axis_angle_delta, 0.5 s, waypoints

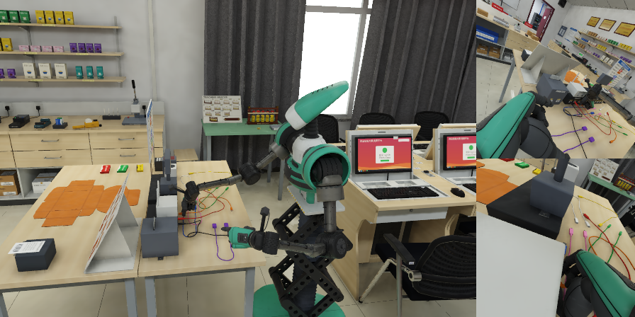R 606 -189 22, 27 5 -96, -14 -99 -9, 0, tips 12 37 106, 19 56 108, 7 45 63, -10 43 55, -22 42 51. L 396 288 217, -14 -90 -41, -99 15 1, 72, tips 15 12 123, 15 -106 124, 6 -44 74, -10 -40 67, -21 -39 60. Base. Camera 605 1413 934, -16 -92 -35, -99 16 3

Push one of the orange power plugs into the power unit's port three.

right position: 1.4 0.0 0.2; rotation: 0.05 -0.29 -0.95 2.1; thumb: 0.9 2.5 -1.9; index: 0.6 -2.6 -2.1; middle: 0.0 0.0 0.0; ring: 0.0 0.0 0.0; little: 0.1 0.0 0.1
left position: 0.1 0.0 -0.1; rotation: -0.20 0.98 -0.04 0.1; thumb: 0.0 0.0 0.0; index: 0.0 0.0 0.0; middle: 0.0 0.0 0.0; ring: 0.0 0.0 0.0; little: 0.1 0.0 -0.1
base: 0.0 0.0 0.0
